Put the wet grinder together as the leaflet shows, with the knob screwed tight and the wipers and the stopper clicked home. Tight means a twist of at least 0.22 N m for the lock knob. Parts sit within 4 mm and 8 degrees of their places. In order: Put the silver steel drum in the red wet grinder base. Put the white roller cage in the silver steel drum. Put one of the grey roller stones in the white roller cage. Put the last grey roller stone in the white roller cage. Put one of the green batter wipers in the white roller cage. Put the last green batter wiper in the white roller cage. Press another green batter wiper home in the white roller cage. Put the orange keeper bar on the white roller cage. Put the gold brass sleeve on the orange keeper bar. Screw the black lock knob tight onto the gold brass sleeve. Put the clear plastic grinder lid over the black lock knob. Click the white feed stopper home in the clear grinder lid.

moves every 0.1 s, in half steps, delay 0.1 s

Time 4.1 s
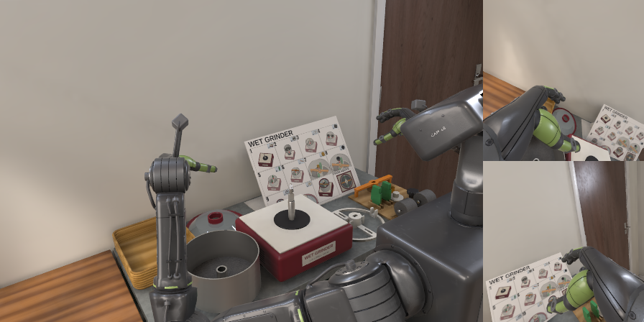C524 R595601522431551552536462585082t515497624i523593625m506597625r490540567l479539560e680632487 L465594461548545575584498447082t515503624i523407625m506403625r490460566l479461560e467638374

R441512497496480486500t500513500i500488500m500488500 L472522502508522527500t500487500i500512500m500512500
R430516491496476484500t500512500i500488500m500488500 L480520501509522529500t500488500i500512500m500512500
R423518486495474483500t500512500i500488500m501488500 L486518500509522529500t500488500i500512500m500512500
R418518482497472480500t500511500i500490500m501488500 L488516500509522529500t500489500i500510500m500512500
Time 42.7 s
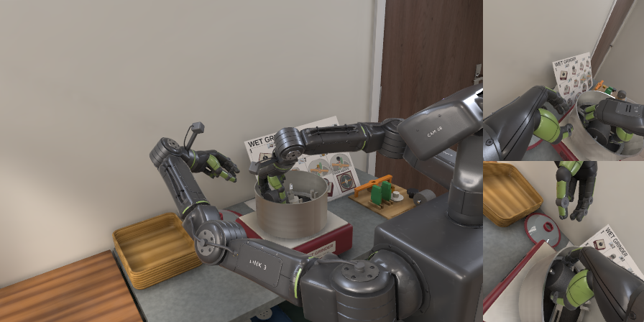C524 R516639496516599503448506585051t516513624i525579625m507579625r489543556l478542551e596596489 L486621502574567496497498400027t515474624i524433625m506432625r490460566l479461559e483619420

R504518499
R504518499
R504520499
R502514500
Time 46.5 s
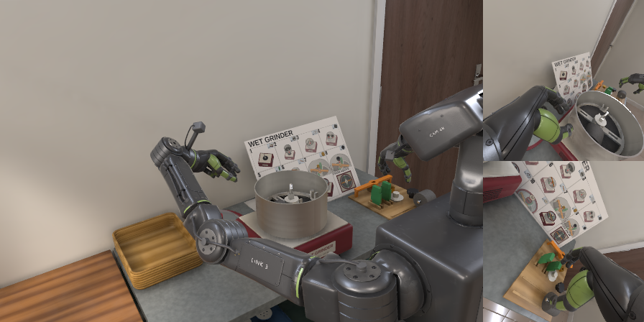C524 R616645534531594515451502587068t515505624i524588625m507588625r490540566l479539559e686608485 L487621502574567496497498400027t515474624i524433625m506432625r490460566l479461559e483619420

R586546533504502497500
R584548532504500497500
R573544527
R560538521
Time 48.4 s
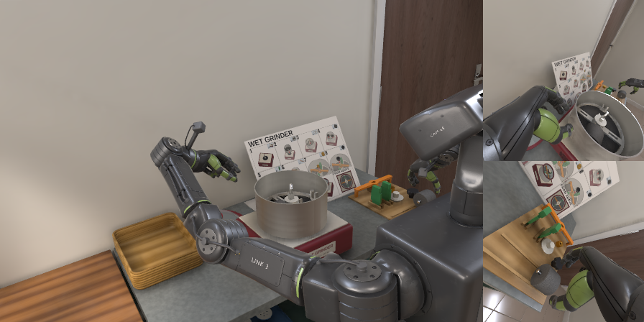C524 R646664546534593517451501587068t515505624i524588625m507588625r490540566l479539559e701614469 L487621502574567496497498400027t515474624i524433625m506432625r490460566l479461559e483619420

R497536496502500500500
R499534496
R499528496
R500522498
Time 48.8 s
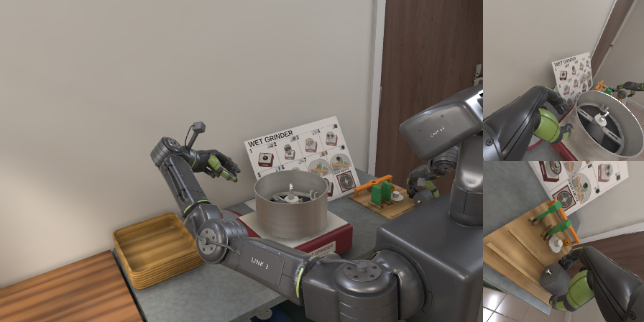C524 R646672545534592518451501587068t515505624i524588625m507588625r490540566l479539559e701614469 L487621502574567496497498400027t515474624i524433625m506432625r490460566l479461559e483619420

R500514498
R497506496
R497500496
R500498498
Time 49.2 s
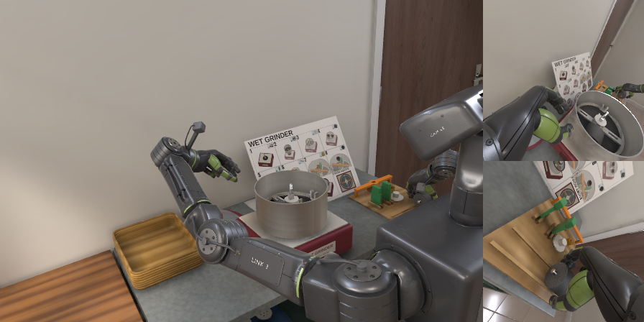C524 R646676546534592518451501587068t515505624i524588625m507588625r490540566l479539559e701615470 L487621502574567496497498400027t515474624i524433625m506432625r490460566l479461559e483619420

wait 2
Rt500507500i500494500m499495500
hold
Ri500495500m500495500
Rt500500501i500495500m500495500
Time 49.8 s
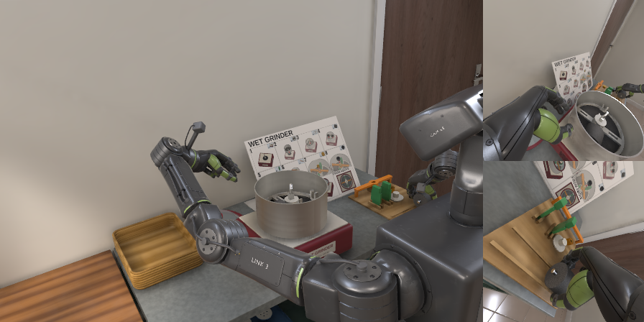C524 R646676546534592518451501587059t515510624i524583625m506585625r490540566l479539559e701615470 L487621502574567496497498400027t515474624i524433625m506432625r490460566l479461559e483619420

Ri500495500m500495500
Ri500495500m500495500
Ri501500500m500499500
Rt501518498i500494499m500494498r500500499l500500499
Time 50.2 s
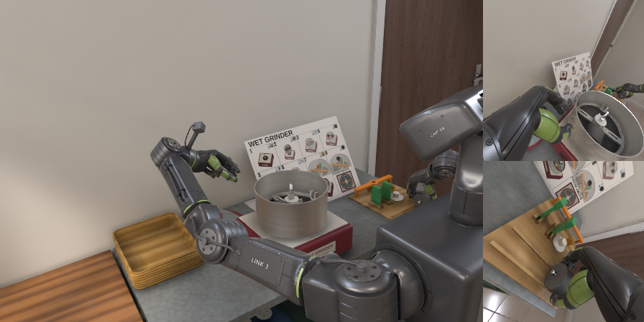C524 R646676546534592518451501587055t515508625i524578625m506579626r490540566l479539559e701615470 L487621502574567496497498400027t515474624i524433625m506432625r490460566l479461559e483619420

Rt502535493i499486498m500486496r500500497l500500497
Rt504545487i498479496m499480494l501500497
R499494496r500500497
R497478496t504544486i497475495m499476493r500500497l501501498
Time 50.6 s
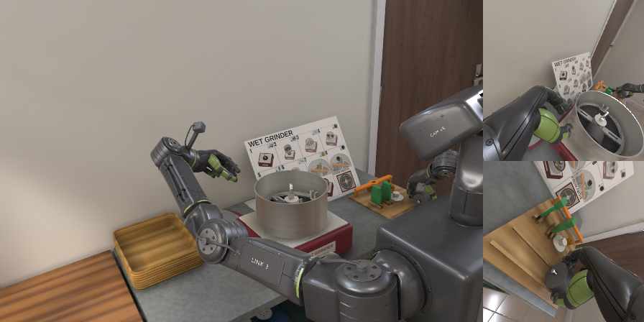C524 R646676546534592518451501587051t515513625i524579625m506579625r490540563l479539557e701615470 L487621502574567496497498400027t515474624i524433625m506432625r490460566l479461559e483619420

R493456497i497475494l501500498
R478432491t503544486r500500497l500500498
R459416484l500500498
R442410479r500501497l500500498
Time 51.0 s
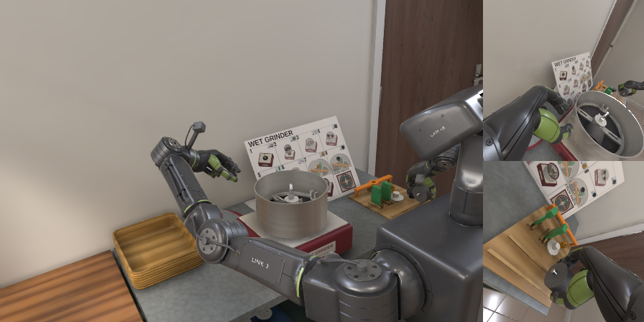C524 R643666544534592518451501587051t516513625i523578625m506579625r490540560l479539554e701614470 L487621502574567496497498400027t515474624i524433625m506432625r490460566l479461559e483619420

R434414476e469482537 Le500498502
R427418473t502545485r500501498l500501498
R425420473
R423426471
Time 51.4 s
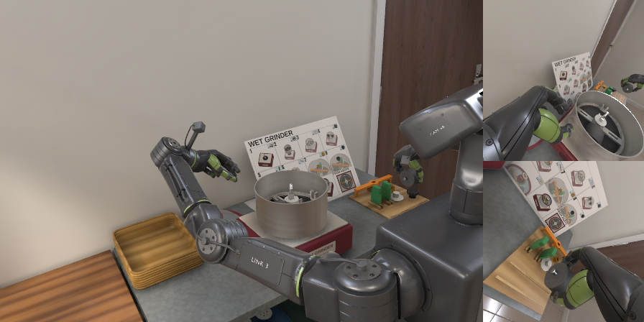C524 R628648540534592518451501587051t516513625i523578625m506578625r490541557l479540552e694611477 L487621502574567496497498400027t515474624i524433625m506432625r490460566l479461559e483619420

R420426470r499501499l500501499
R418428468500498500500e432464547
R418430468e429456541
R416434468r500502499
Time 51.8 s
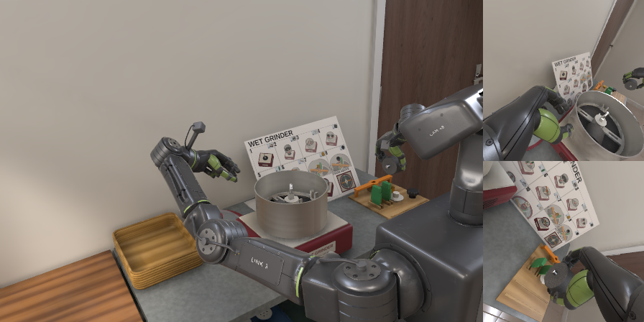C524 R611633534533593518450501587051t516513625i523578625m506579625r490542556l478541551e682605488 L487621502574567496497498400027t515474624i524433625m506432625r490460566l479461559e483619420

R414436469
R412440469
R412442467
R410444465502498500500e407456514
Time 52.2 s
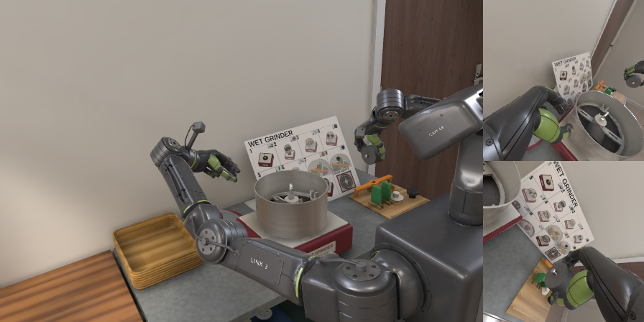C524 R592620528534592518450501587051t516513625i523578625m506579625r490543556l478541551e664596496 L486621502574567496497498400027t515474624i524433625m506432625r490460566l479461559e483619420

R407450464e406450504
R407456464e408444494
R405462464t501544485e407446486
R403472464500498500500e408446478
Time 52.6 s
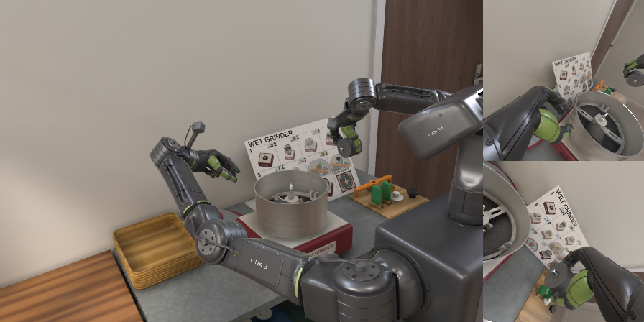C524 R571610521534592519450501586051t516513625i523578625m506579625r490543556l478541551e643585497 L486621502574567496497498400027t515474624i524433625m506432625r490460566l479461559e483619420

R401484465e407460476
R406504466e408484480
R414528467e415506485
R433554474e434522494
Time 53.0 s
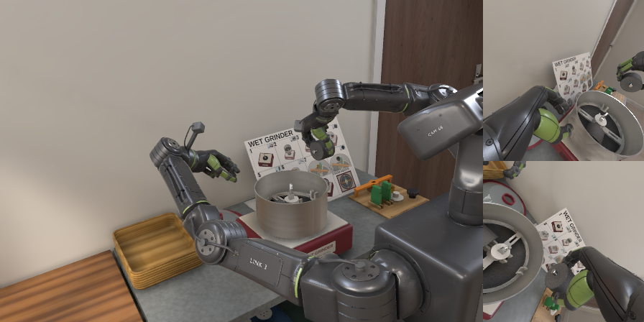C524 R549610514534592519449501586051t514512624i523578625m506579625r490543556l478541551e623577492 L486621502574567496497498400027t515474624i524433625m506432625r490460566l479461559e483619420

R453570481e452532501
R472572488e471536507
R487564492e485532508
R497546496
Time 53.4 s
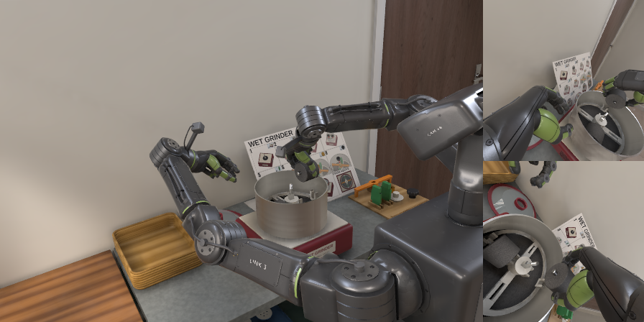C524 R539625510534592519449501586051t514512624i523578625m506579625r490543556l478541551e612582492 L486621502574567496497498400027t515474624i524433625m506432625r490460566l479461559e483619420

R502528498
R504514497
R504506499
R502502500
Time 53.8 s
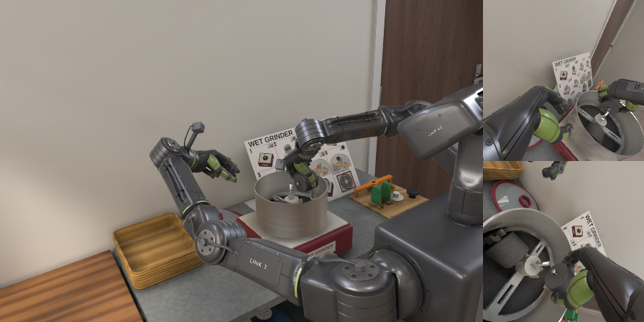C524 R539632510534592519449501586051t514512624i523578625m506579625r490543556l478541551e611586493 L486621502574567496497498400027t515474624i524433625m506432625r490460566l479461559e483619420

R502500500
R502500500
hold
R504498497
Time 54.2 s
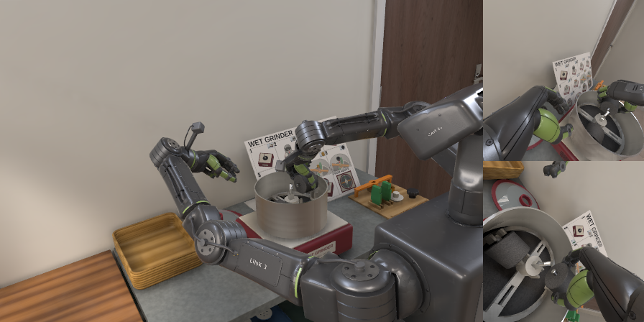C524 R539633510534592519449501586051t514512624i523578625m506579625r490543556l478541551e611587494 L486621502574567496497498400027t515474624i524433625m506432625r490460566l479461559e483619420

R504498497
hold
Rt504545486
hold
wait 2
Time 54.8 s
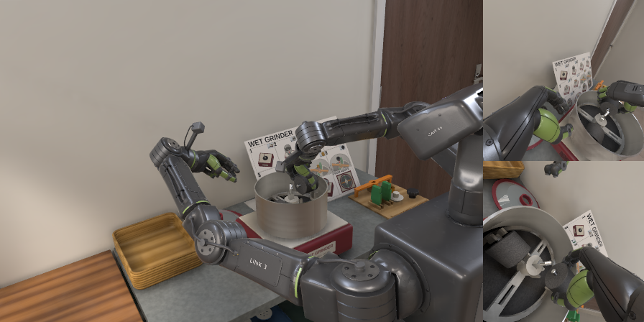C524 R539633510534592519449501586051t515512624i523578625m506579625r490543556l478541551e611587494 L486621502574567496497498400027t515474624i524433625m506432625r490460566l479461559e483619420

hold
R504496499
R506496499
hold
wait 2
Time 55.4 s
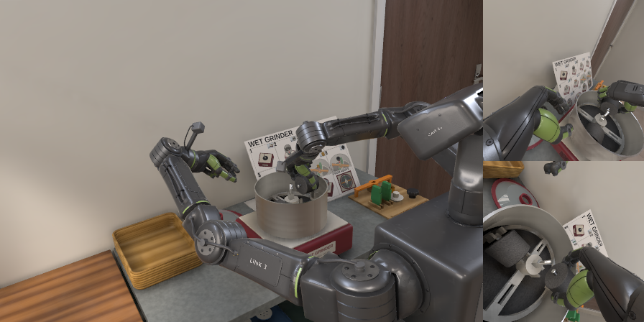C524 R539633510534592519449501586051t515512624i523578625m506579625r490543556l478541551e611587494 L486621502574567496497498400027t515474624i524433625m506432625r490460566l479461559e483619420

R502498500498496500500
R500502502
R502506502498498500500
R502506498
R502508498
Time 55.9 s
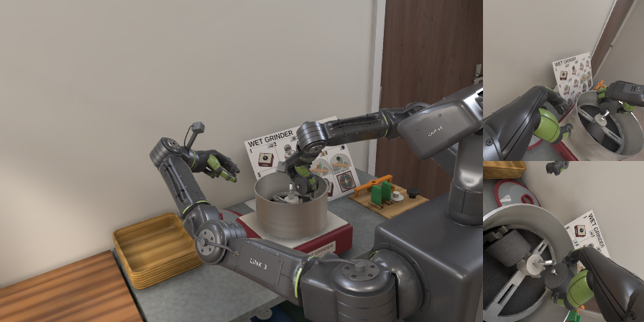C524 R539635511533593518447502585051t515512624i523578625m506579625r490543556l478541551e612588494 L486621502574567496497498400027t515474624i524433625m506432625r490460566l479461559e483619420

R502512498
R504522497
R504528497
R502526500
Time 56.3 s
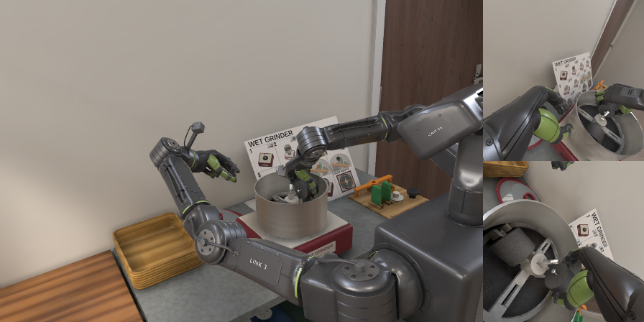C524 R539638510533593518447502585051t515512624i523578625m506579625r490543556l478541551e612590495 L486621502574567496497498400027t515474624i524433625m506432625r490460566l479461559e483619420

R502518500
R502518498
R504518497e498506500
R502514498e498504500
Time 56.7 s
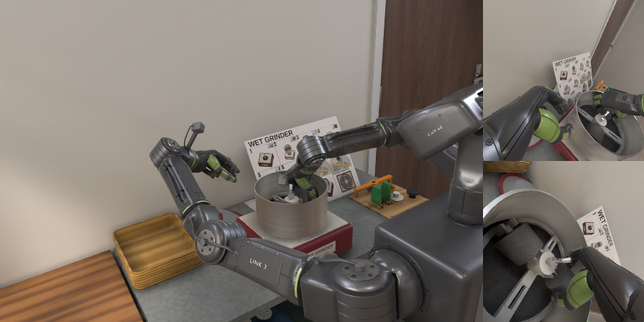C524 R539644510533593518447502585051t515512624i523578625m506579625r490543556l478541551e612593496 L486621502574567496497498400027t515474624i524433625m506432625r490460566l479461559e483619420

R502508500e498504500
hold
hold
hold
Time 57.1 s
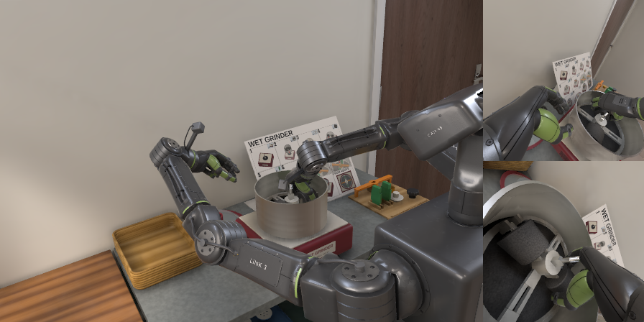C524 R539647510533593518447502585051t515512624i523578625m506578625r490543556l478541551e611594496 L486621502574567496497498400027t515474624i524433625m506432625r490460566l479461559e483619420

hold
R504498499t501524496i499488498m500488497
Rt501500500i500499500m500499500
R504496499t500498500i500502500m500502500
R502494500t500497500i500504500m500504500
R502486498t499491499i500510500m500510500r500499502l500499501
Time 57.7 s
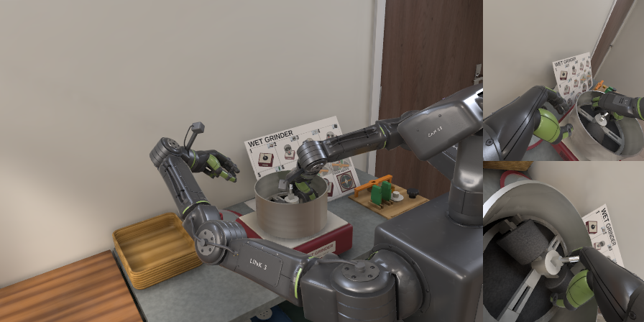C524 R539647511533593518447502585055t516510624i523579625m506580626r490543556l478541551e612594496 L486621502574567496497498400027t515474624i524433625m506432625r490460566l479461559e483619420

R502478498t499493500i500511500m500510500r500496504l501498505
R502464498t500497500i500505500m500504500r500499505l500499504
R502452500t500502500i500499500r500499503l500499503
R502442500t500503500r500501504l501499504
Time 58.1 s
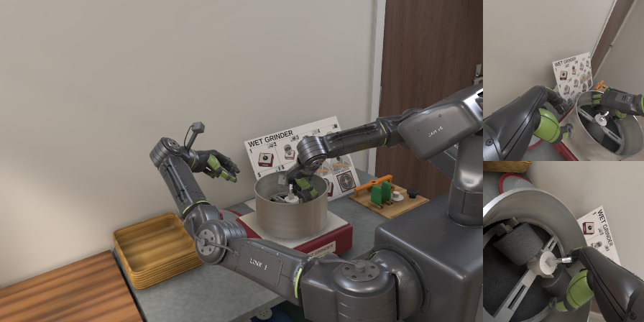C524 R539642511533593518447502585072t515502624i523590625m506589626r490541559l478540554e612592495 L486621502574567496497498400027t515474624i524433625m506432625r490460566l479461559e483619420

R504442499l501499504
R504462497t500502500r500501503l501500504
Rr500500502l500500502
hold
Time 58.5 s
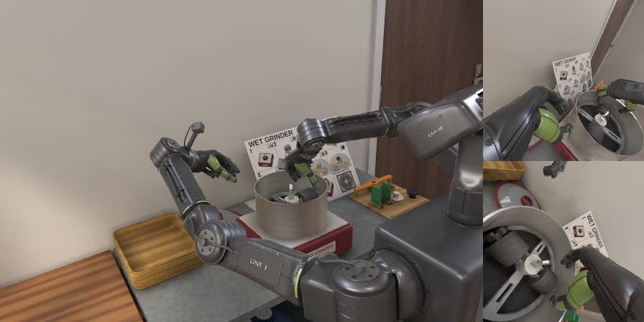C524 R539632510533593518447502585067t515505624i523587625m506588626r490542564l479539559e612587494 L486621502574567496497498400027t515474624i524433625m506432625r490460566l479461559e483619420

Rr500499501
Rr500499501
hold
R504488499500498500500t500513500i500489500m501488500
R509472503
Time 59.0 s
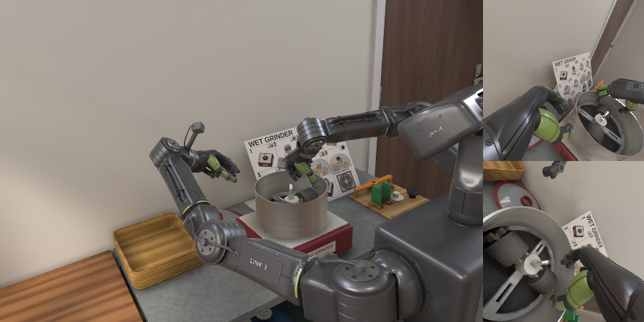C524 R539632511533593518447502585066t515506624i523587625m506588626r490541565l478539560e612587494 L486621502574567496497498400027t515474624i524433625m506432625r490460566l479461559e483619420

R526462514502494500500t500512500i500489500m500488500e531482503
R549466527502484502500t500510500i500488500m500487500e562482511
R562478533504476501500t500509500i500489500m500494500e586498519
R568494536506468501500t500504500i500494499m500494499e594514520
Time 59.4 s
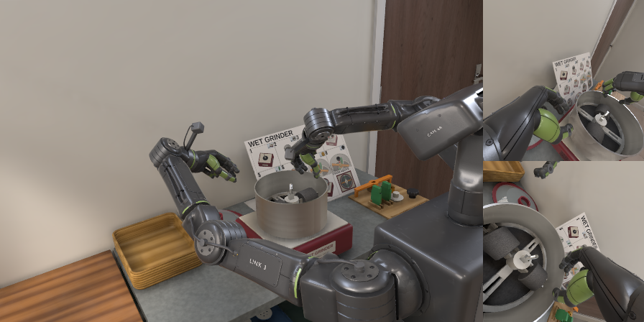C524 R544626514532592521442501581037t515521624i523573626m506572626r490541566l478539560e620584495 L486621502574567496497498400027t515474624i524433625m506432625r490460566l479461559e483619420

R566504534506464501500t500503500i500497499
R562510533506464501500i500498499m500497499
R559512531506464501500t501513497i499493499m500493498r500500498l501501498
R559516531506464501500t500506499i500499500m500498499r500499500l501500500
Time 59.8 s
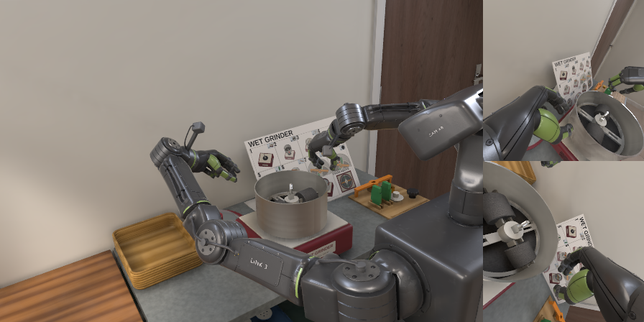C524 R558626522524591533423497564025t515526624i523566625m506567625r490541566l478539560e641588498 L486621502574567496497498400027t515474624i524433625m506432625r490460566l479461559e483619420

R559518531506464501500t501515496i500494499m499493498r500500498l500501498
R559518531506462501500t499494501i501504501m500503501r500500501l500500501
R559520529506462501500t499492502m500504502
R559522529506464501500r500500502
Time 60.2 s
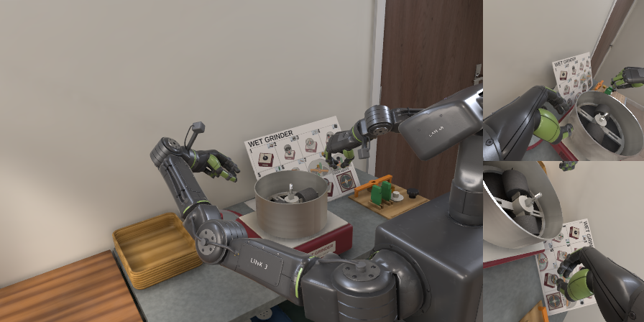C524 R571630529513589543408494539008t516538622i523561624m506561623r490540564l479539558e662597496 L486621502574567496497498400027t515474624i524433625m506432625r490460566l479461559e483619420

R557522532506464501500e574526468
R557524532506462501500
R557524532506462501500
R557526532506464501500
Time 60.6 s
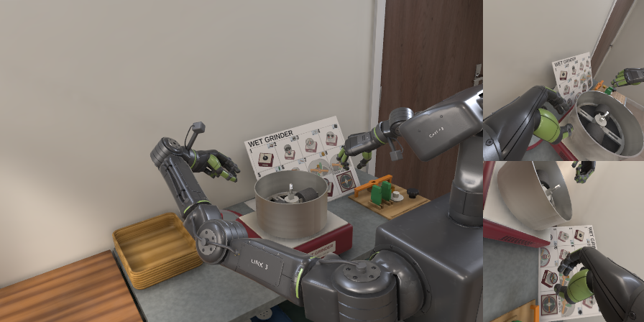C524 R583636536499587549401492512023t515528624i524566625m506566625r490540566l479539560e679604490 L486621502574567496497498400027t515474624i524433625m506432625r490460566l479461559e483619420

R556526532506464501500
R556526532508462501500
R556526532508462501500
R555526530508462501500
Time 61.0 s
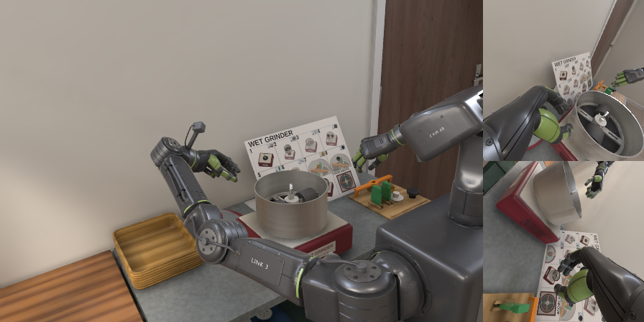C524 R595642544484585550402491484023t515528624i524566625m506566625r490540566l479539560e687610484 L487621502574567496497498400027t515474624i524433625m506432625r490460566l479461559e483619420

R557530532508464501500
R562534537506466501500
R562534537506472501500
R554532532504482499500e493504507
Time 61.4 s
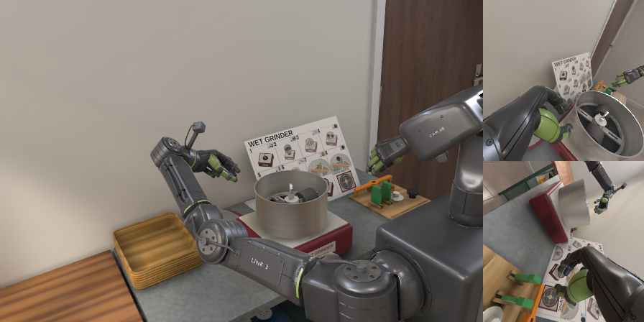C524 R608649551470582548410491458023t515528624i524566625m506566625r490540566l479539560e689613483 L487621502574567496497498400027t515474624i524433625m506432625r490460566l479461559e483619420

R540526522502490500500
R524516512
R513512504
R504506501
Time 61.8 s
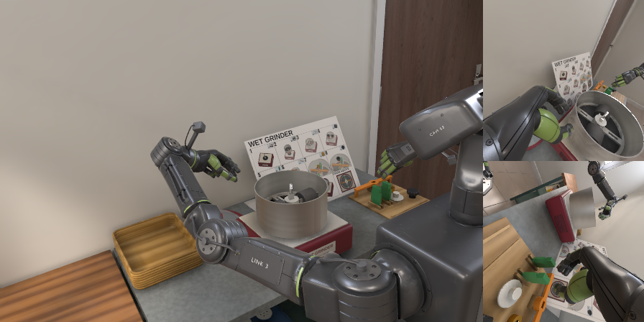C524 R617655557465581546414491450023t515528624i524566625m506566625r490540566l479539560e688615484 L487621502574567496497498400027t515474624i524433625m506432625r490460566l479461559e483619420

R500504498
R500502498
R500502498
hold
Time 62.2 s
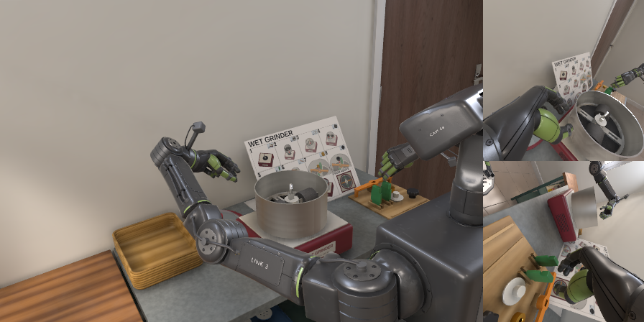C524 R618657557465581547414492450023t515528624i524566625m506566625r490540566l479539560e687615484 L487621502574567496497498400027t515474624i524433625m506432625r490460566l479461559e483619420

R499500496
R499500496
hold
hold
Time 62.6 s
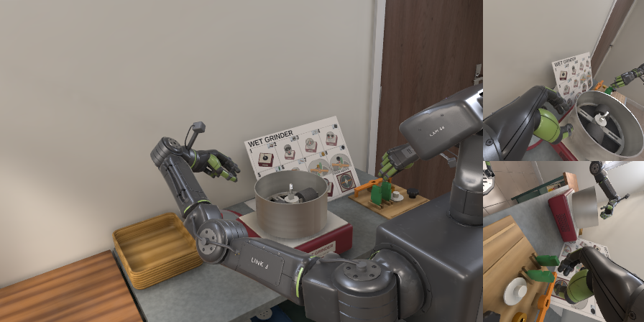C524 R618657557465581547414492450023t515528624i524566625m506566625r490540566l479539560e687615484 L487621502574567496497498400027t515474624i524433625m506432625r490460566l479461559e483619420

hold
hold
R497498496
R495498497
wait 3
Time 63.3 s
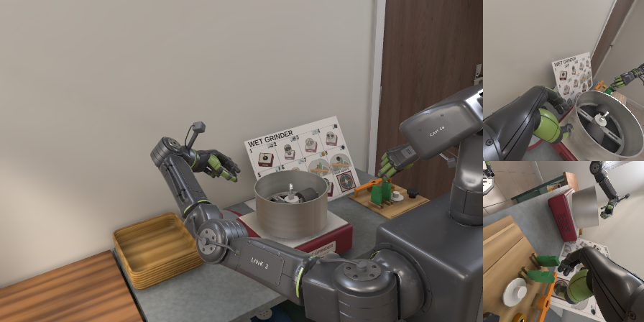C524 R617658557465581547414492450023t515528624i524566625m506566625r490540566l479539560e687615484 L487621502574567496497498400027t515474624i524433625m506432625r490460566l479461559e483619420

R497512496502502498500
R497526494
R497530494
R498526498502502500500
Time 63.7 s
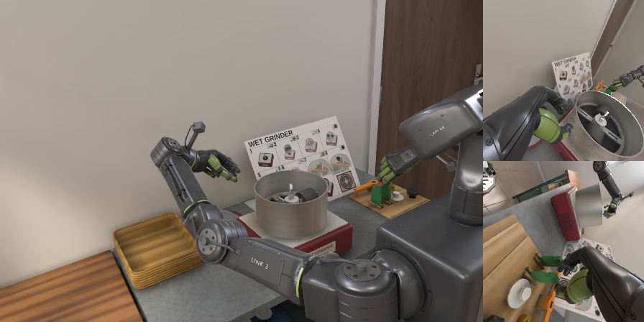C524 R617662557466581547413493451023t515528624i524566625m506566625r490540566l479539560e687616484 L487621502574567496497498400027t515474624i524433625m506432625r490460566l479461559e483619420

R498518498
R499510496
hold
hold
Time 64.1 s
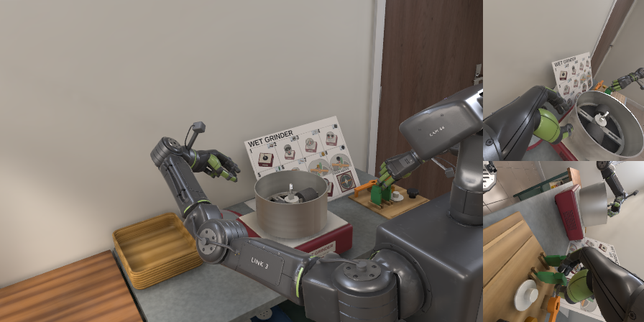C524 R617666557467581548413493451023t515528624i524566625m506566625r490540566l479539560e687617484 L487621502574567496497498400027t515474624i524433625m506432625r490460566l479461559e483619420

hold
hold
hold
hold
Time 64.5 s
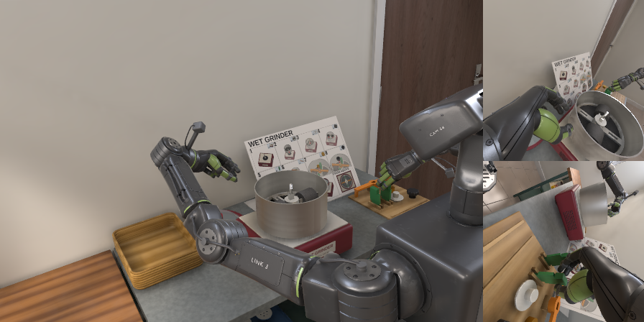C524 R617666557467581548413493451023t515528624i524566625m506566625r490540566l479539560e688617484 L487621502574567496497498400027t515474624i524433625m506432625r490460566l479461559e483619420

Rt500506500i500496500m500495500
hold
Rt500506500i500495500m500494500
Rt500505500i500495500m500494500
Rt500502500i500495500m500494500
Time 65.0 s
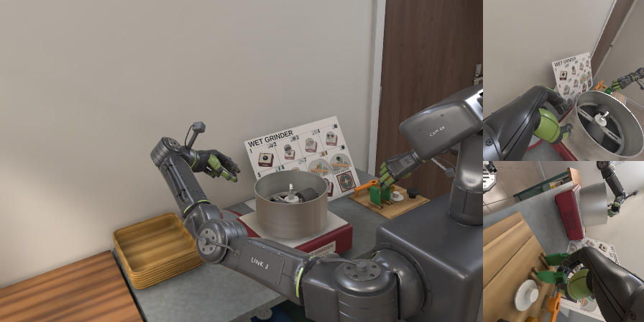C524 R617666557467581548413493451013t515533625i524561625m506561626r490540566l479539560e688617484 L487621502574567496497498400027t515474624i524433625m506432625r490460566l479461559e483619420

Rt500500499i500495500m500500499
R500498498t501506498i499499499m500497498
Rt502515495i499497498m500494497r500500498l500500498
Rt502522493i498493497m499490496r500500497
